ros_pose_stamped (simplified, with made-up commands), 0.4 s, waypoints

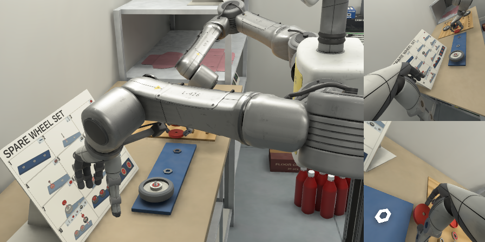R 517 -234 41, -1 0 -100, 97 -25 -1, 33, tips 14 16 126, 16 84 126, 7 47 72, -11 45 64. L 501 443 231, 0 0 -100, -71 70 0, 104, tips 9 10 133, 25 -112 135, 6 -113 135, -11 -113 131. Base. Camera 190 1121 708, 20 -89 -41, -98 -20 -4
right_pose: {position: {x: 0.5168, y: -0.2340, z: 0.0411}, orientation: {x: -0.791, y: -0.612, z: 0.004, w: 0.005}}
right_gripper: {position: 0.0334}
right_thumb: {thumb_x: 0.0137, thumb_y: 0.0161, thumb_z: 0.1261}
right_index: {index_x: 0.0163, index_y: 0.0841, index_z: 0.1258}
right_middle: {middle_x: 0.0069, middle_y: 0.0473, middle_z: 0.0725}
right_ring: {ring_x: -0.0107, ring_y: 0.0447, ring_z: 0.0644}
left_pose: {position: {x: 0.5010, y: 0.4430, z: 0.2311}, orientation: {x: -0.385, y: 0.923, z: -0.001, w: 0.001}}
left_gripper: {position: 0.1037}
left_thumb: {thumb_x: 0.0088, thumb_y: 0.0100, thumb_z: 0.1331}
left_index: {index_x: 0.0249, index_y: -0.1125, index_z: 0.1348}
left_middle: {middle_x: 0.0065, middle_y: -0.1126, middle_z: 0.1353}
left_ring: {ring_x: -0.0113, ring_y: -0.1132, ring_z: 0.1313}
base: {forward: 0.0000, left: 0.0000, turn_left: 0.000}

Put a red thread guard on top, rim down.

right_pose: {position: {x: 0.5070, y: -0.0706, z: 0.0404}, orientation: {x: -0.756, y: -0.655, z: 0.004, w: 0.007}}
right_gripper: {position: 0.0184}
right_thumb: {thumb_x: 0.0137, thumb_y: 0.0205, thumb_z: 0.1252}
right_index: {index_x: 0.0165, index_y: 0.0808, index_z: 0.1258}
right_middle: {middle_x: 0.0069, middle_y: 0.0473, middle_z: 0.0724}
right_ring: {ring_x: -0.0106, ring_y: 0.0448, ring_z: 0.0643}
left_pose: {position: {x: 0.5010, y: 0.4435, z: 0.2309}, orientation: {x: -0.385, y: 0.923, z: -0.002, w: 0.001}}
